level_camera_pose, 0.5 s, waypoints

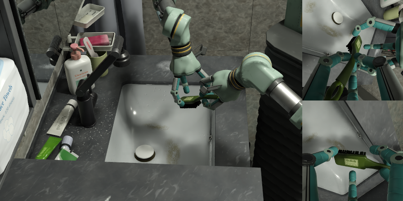R 68 989 1178, 16 97 -19, 26 -22 -94, 74, tips 0 -43 146, 42 24 146, -38 21 146. L 111 956 1129, -50 74 45, -64 -67 38, 8, tips 0 12 146, 11 -6 145, -11 -6 146. Camera 1909, -4 65 76, 100 6 0
R517747544516597481526478406074t500500500i500500500m500500500 L528739532450574545436433538008t500500500i500500500m500500500

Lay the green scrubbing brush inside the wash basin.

R517747546516597481535476409072i496498501 L528739532450574545436433538000t500484491i483510489m519511488
